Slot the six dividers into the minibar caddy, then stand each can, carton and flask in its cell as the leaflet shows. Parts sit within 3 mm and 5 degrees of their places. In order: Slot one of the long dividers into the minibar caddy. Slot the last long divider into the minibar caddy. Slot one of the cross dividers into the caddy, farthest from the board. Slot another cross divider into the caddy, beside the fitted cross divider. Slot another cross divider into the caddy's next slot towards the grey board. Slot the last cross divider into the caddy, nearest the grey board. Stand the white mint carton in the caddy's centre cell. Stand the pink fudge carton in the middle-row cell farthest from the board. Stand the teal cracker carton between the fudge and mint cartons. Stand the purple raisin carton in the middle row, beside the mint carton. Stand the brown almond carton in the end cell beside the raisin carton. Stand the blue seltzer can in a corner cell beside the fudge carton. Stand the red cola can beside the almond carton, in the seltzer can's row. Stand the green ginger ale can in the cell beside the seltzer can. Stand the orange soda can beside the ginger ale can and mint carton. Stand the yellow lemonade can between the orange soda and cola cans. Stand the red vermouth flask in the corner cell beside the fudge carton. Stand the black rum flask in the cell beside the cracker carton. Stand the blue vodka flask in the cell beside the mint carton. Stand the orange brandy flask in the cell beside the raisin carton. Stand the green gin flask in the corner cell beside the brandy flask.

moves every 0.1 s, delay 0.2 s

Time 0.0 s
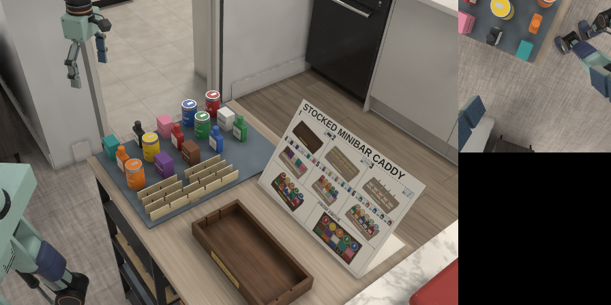C542 R407677522497600495473494404138e365592450

hold
B505498500
B517494500
B532489500
B544485499
B548484499
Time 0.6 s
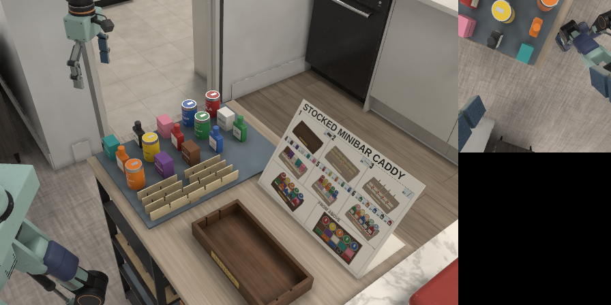C542 R411676520498600495473494404138e367592449

B546484499
B537487500
B522492500
hold
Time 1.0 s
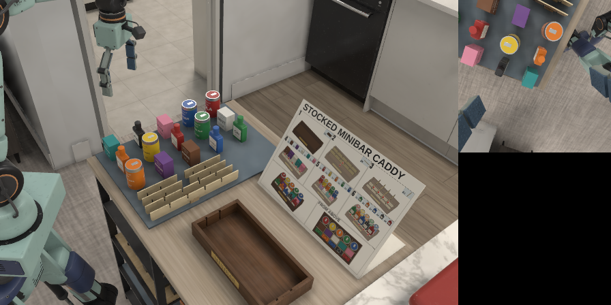C542 R432677512497600495473494404138e387592442

hold
hold
hold
hold
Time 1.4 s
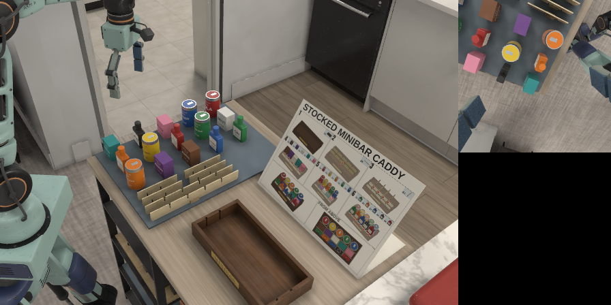C542 R434677511497600495473494404138e393592439

hold
R504504497500498500460
R510509493500496500460
R519515487501493500460
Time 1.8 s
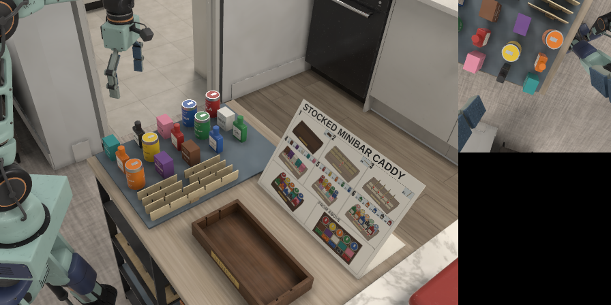C542 R435677511497600495473494404138e392592439

R526521481501489500460
R530524478501485500460
R530525479501483500460
R529524479501483499460
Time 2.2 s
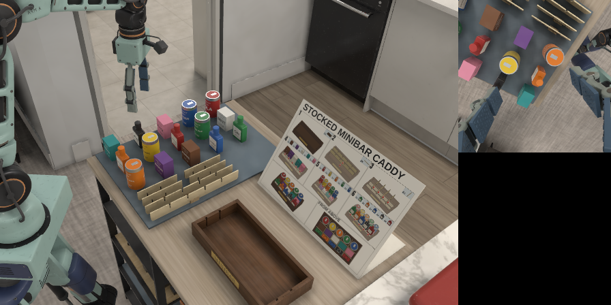C542 R444684504497600496487495401090e394592439

R529524479501482499460
R528523480501482499462
R528524480501482500500
R528525480501482500500
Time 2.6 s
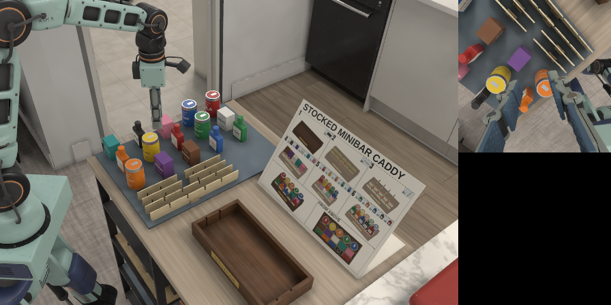C542 R456695495498600497513497401032e399593439

R528528480501483499500
R528532480501484499500
R527536480501485499500
R525540482501487499500
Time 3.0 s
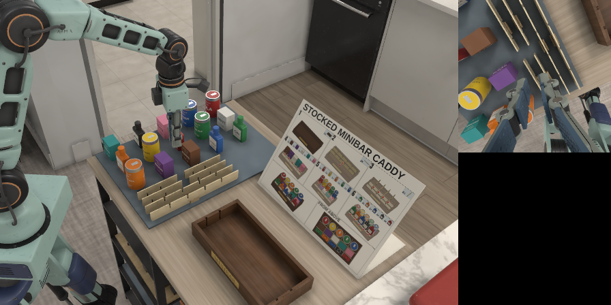C542 R469707486499600498539499408016e407596439

R522543484501489499500
R516543489500493499500
R511542492500495499500
R507534496
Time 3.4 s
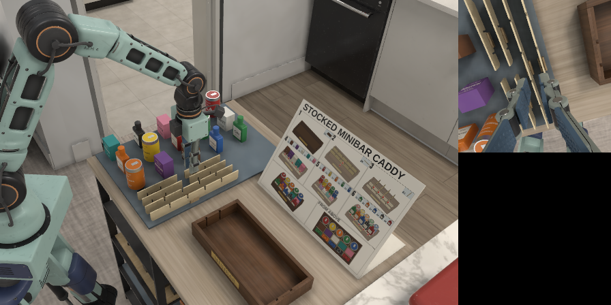C542 R479725479499600500555500416016e418601440

R503524498
R500512500
hold
R500500500500500500500
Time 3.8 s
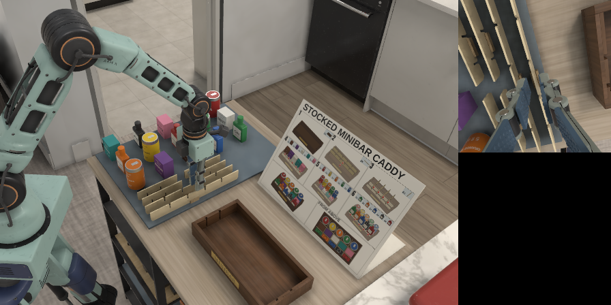C542 R481738477499600500557500418016e427607443

hold
R500501500
R499503500
R499507499
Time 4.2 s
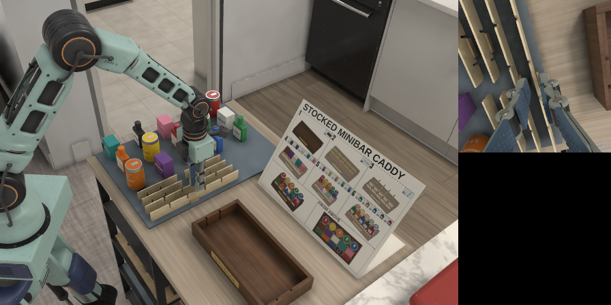C542 R481738477500600500557500418016e428607443

R499513499
R499517499
R500515500
R500510500
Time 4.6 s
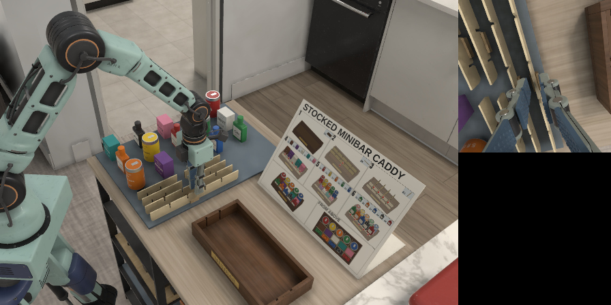C542 R481742477499600500557500418016e429608444

R500504500500500500500
hold
hold
R500500500500500500484
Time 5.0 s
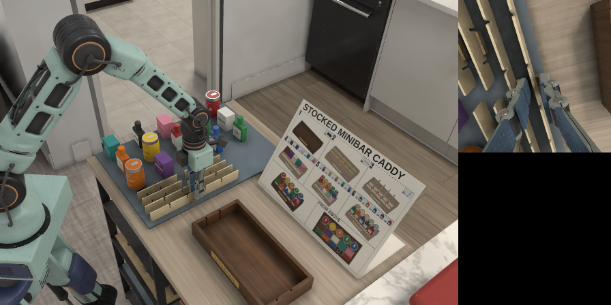C542 R481746477499600499558500418016e431611445

hold
hold
hold
hold
hold
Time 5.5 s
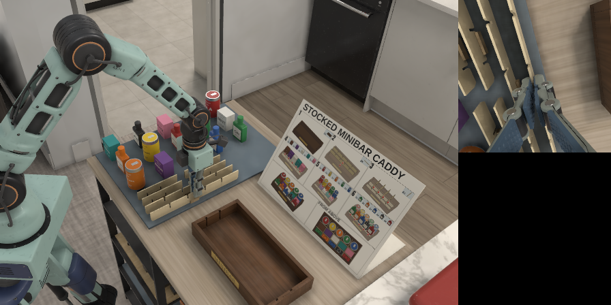C542 R481746477499600499558500418002e431611445

R500496500
R501489500
R501477499500501500500
R503464497500502500500
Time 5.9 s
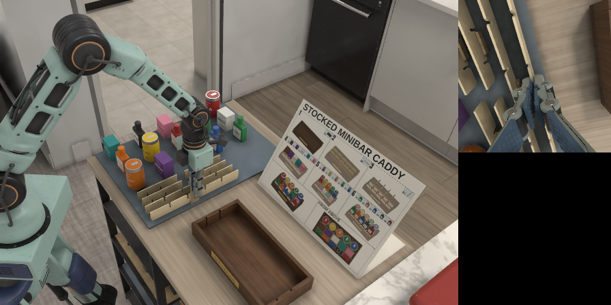C542 R481745477499600499558500418001e431610445

R507463490500506500500
R514471481500512501500
R518484476500517501500
R519493476500518500500
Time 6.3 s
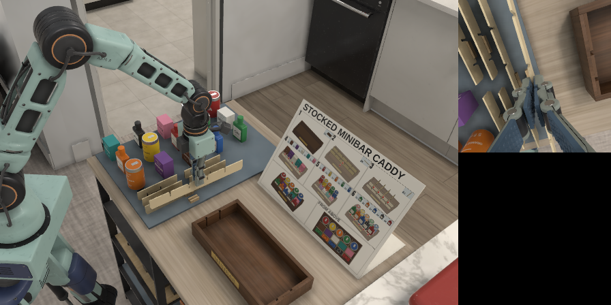C542 R483731474500600500552500414002e425605441

R517498478499519500500
R516500479499519500500
R515501480500518500500
R514501481500518499500
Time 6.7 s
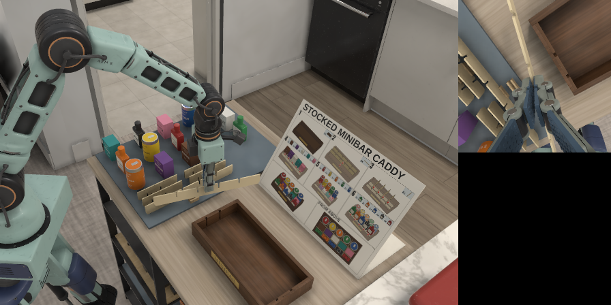C542 R491728464499600499526500404001e426605438

R513501482499518499500
R513501483500518500500
R513500482500518500500
R513500482500518500500
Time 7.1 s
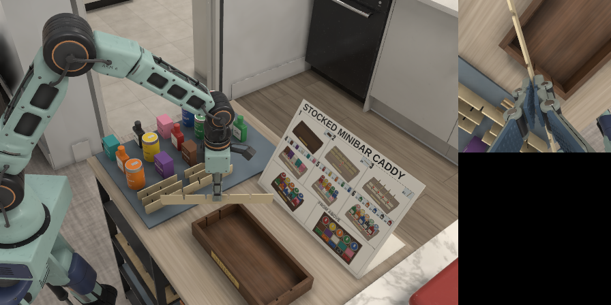C542 R497728456499600499499499400001e428606437

R514500483500518499500
R513501483500518499500
R513501482499518500500
R513501482500518500500
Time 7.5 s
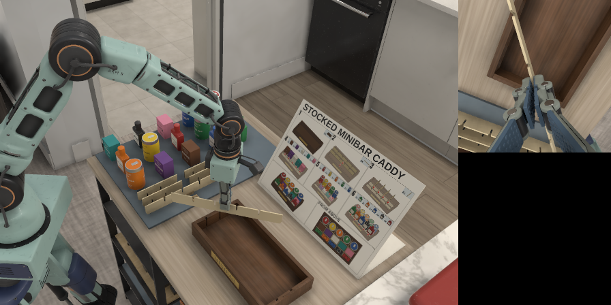C542 R503728448500600500472500404001e431608436

R514501482500518500500
R514501481500518500500
R516501480500519499500
R516502479500518499500
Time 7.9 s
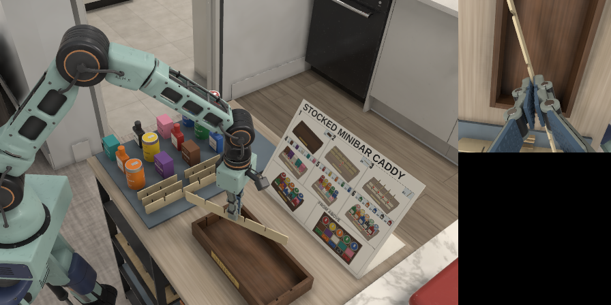C542 R509729440499600500447499415001e435610435

R516502478500517500500
R517505477499517500500
R516507480500514499500
R511509486500509499500
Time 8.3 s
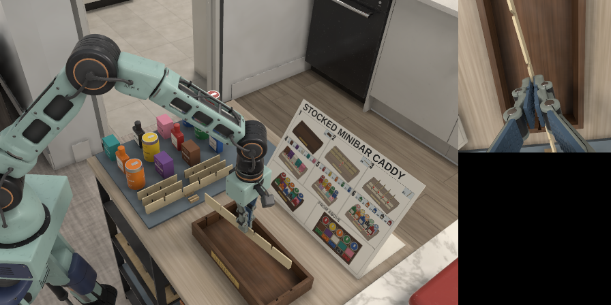C542 R516730431499600500426499433001e439614434

R506508492500505499500
R502504498
R500501500
hold
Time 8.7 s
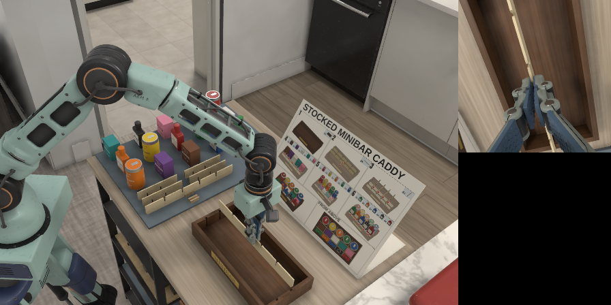C542 R520733426500600500418500443001e444618432

R500500500500500501500
hold
hold
R499504501
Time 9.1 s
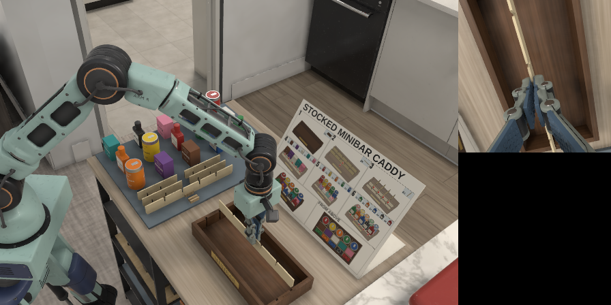C542 R520733426499600500418499442001e444619433

R499509501
R500514501
R500516501
R500518500
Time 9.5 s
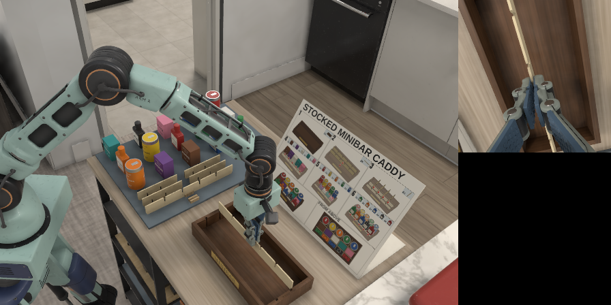C542 R520736426499600500418499442001e445619433

R500517499
R500515499
R500511500
R500506500
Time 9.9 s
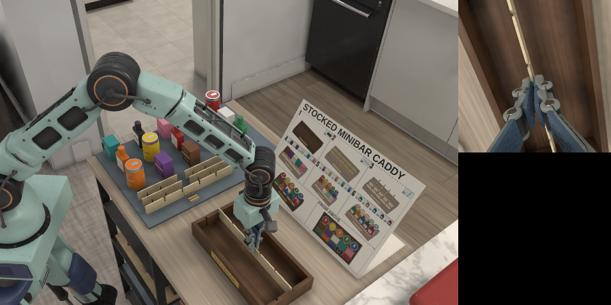C542 R520743426499600500418499442001e448623433

hold
R500501500
hold
R500501500500500501510
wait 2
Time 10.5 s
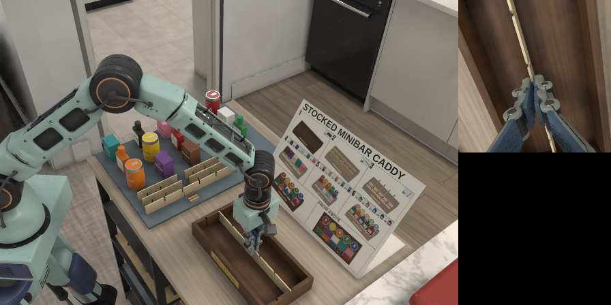C542 R519745426499600500418499442001e449624433

hold
R500498500
R500492500
R499483501
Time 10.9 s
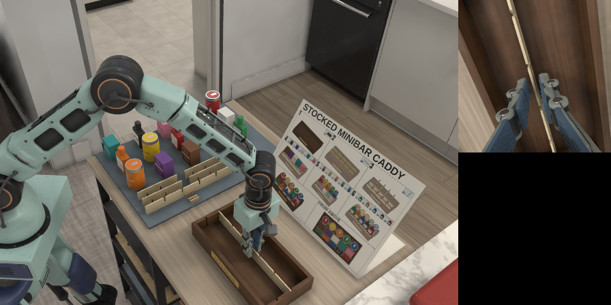C542 R519745426498600500418499442016e449624433

R494472508500496500500
R488468516500491500500
R483476523500486500500
R480490526500483500500
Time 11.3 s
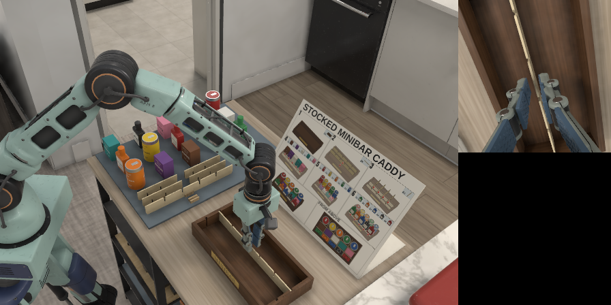C542 R519738427498600500420499441016e446620433

R481499526500481500500
R482502526500480501500
R482503524500480501500
R483503522500481500500
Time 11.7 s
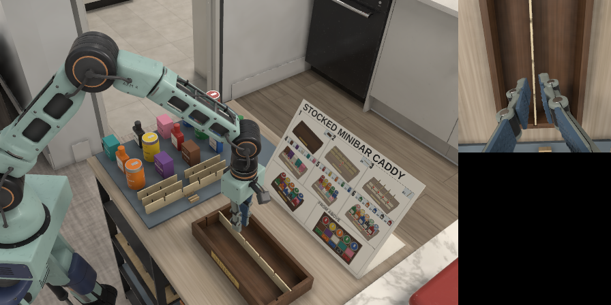C542 R511732438499600500436499423016e438613436

R484503522500481500500
R484503521500481500500
R484503521501481501500
R485502521501480500500
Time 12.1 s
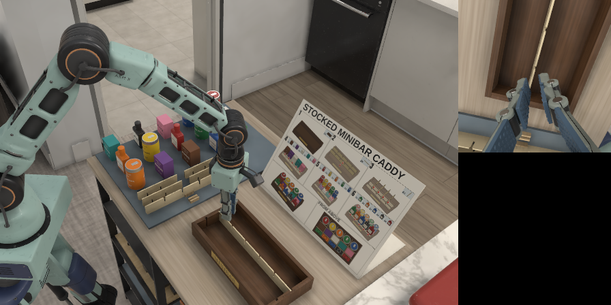C542 R503733448499600499461499408016e434610438

R485503520500480500500
R484503520500481500500
R485503520500481500500
R484503521500481501500
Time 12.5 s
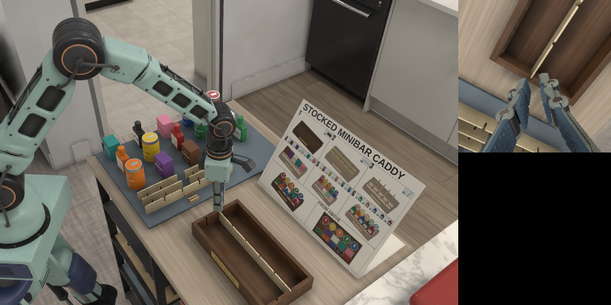C542 R496735457499600499490499400016e431609439

R484503522500481501500
R483503523500481500500
R482503524501481500500
R481503525501481500500
